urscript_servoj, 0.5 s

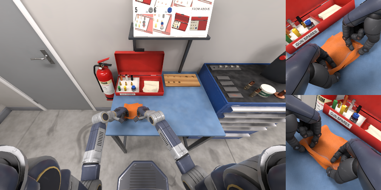R joints -17 5 -10 84 9 -47 12, 455 31 865, -2 29 -96, 96 28 6, 5, tips 16 33 123, 15 62 124, 7 44 66, -10 41 59, -21 41 54. L joints 10 -2 -7 91 31 -57 -26, 450 117 865, -3 -28 -96, -95 30 -6, 5, tips 16 -33 123, 16 -62 124, 7 -44 71, -10 -40 63, -21 -39 57. Torso joints 717. Base. Head 0 52. Camera 107 0 1571, 62 0 -79, 0 -100 0
servoj([-0.2998, 0.0884, -0.1749, 1.4704, 0.1542, -0.8126, 0.2178]) # right
rq_move(241) # right
set_thumb([0.016, 0.033, 0.123]) # right
set_index([0.015, 0.062, 0.124]) # right
set_middle([0.007, 0.044, 0.066]) # right
set_ring([-0.010, 0.041, 0.059]) # right
set_little([-0.021, 0.041, 0.054]) # right
servoj([0.1823, -0.0297, -0.1291, 1.5836, 0.5417, -0.9984, -0.4461]) # left
rq_move(243) # left
set_thumb([0.016, -0.033, 0.123]) # left
set_index([0.016, -0.062, 0.124]) # left
set_middle([0.007, -0.044, 0.071]) # left
set_ring([-0.010, -0.040, 0.063]) # left
set_little([-0.021, -0.039, 0.057]) # left
set_torso([0.717])
set_base([0.000, 0.000, 0.0000])
set_head([-0.0008, 0.9066])

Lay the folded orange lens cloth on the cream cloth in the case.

servoj([-0.3003, 0.0965, -0.1754, 1.4558, 0.1559, -0.8062, 0.2172]) # right
rq_move(255) # right
set_thumb([0.016, 0.041, 0.122]) # right
set_index([0.017, 0.055, 0.123]) # right
set_middle([0.007, 0.045, 0.063]) # right
set_ring([-0.010, 0.043, 0.056]) # right
set_little([-0.021, 0.042, 0.052]) # right
servoj([0.1801, -0.0207, -0.1312, 1.5747, 0.5412, -0.9952, -0.4421]) # left
rq_move(255) # left
set_thumb([0.015, -0.036, 0.124]) # left
set_index([0.015, -0.059, 0.125]) # left
set_middle([0.007, -0.044, 0.065]) # left
set_ring([-0.010, -0.041, 0.058]) # left
set_little([-0.021, -0.041, 0.053]) # left
set_base([0.000, 0.000, -0.0002])
